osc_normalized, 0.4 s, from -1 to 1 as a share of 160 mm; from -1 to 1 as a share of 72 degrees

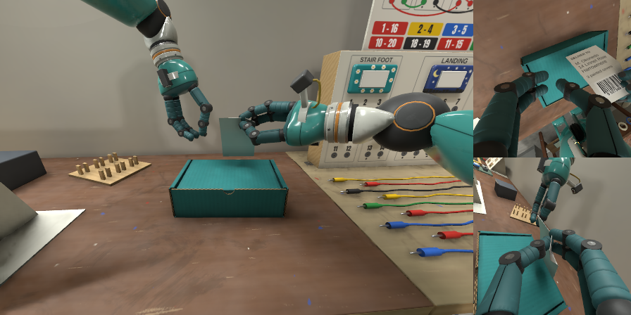R 553 -21 1013, 57 81 -11, 73 -45 52, 0, tips 0 -7 144, 12 4 146, -12 4 146. L 593 92 986, -11 -32 -94, -32 -89 34, 10, tips 0 14 145, 12 -13 147, -12 -13 147. Base. Head 0 22. Camera 201 0 1080, 93 0 -37, 0 -100 0

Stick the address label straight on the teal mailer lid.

[0.006, 0.000, -0.046, 0.007, -0.010, 0.000, 1.00, 0.000, 0.000, 0.000, 0.000, 0.000, 0.000, 0.000, 0.000, 0.000, 0.003, -0.003, 0.000, 0.000, 0.000, 0.000, 0.83, 0.000, 0.000, 0.000, 0.000, 0.000, 0.000, 0.000, 0.000, 0.000, 0.000, 0.000, 0.000, 0.000, 0.000]
